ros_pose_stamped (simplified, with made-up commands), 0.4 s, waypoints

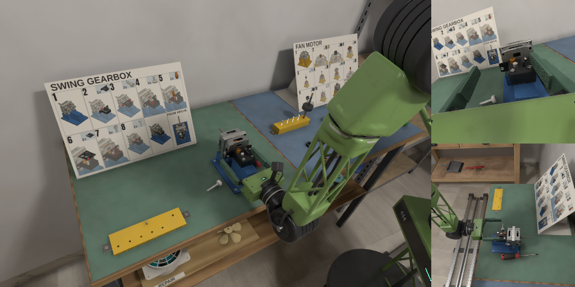R 771 -37 115, 65 -76 0, -76 -65 0, 104. Base. Camera 794 537 680, 7 -74 -67, -98 -16 8
pose: {position: {x: 0.7706, y: -0.0368, z: 0.1146}, orientation: {x: 0.641, y: -0.294, z: 0.643, w: 0.298}}
gripper: {position: 0.1040}
base: {forward: 0.0000, left: 0.0000, turn_left: 0.000}

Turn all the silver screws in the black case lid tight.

pose: {position: {x: 0.7726, y: -0.0492, z: 0.1150}, orientation: {x: 0.641, y: -0.298, z: 0.642, w: 0.297}}
base: {forward: 0.0002, left: 0.0002, turn_left: 0.002}
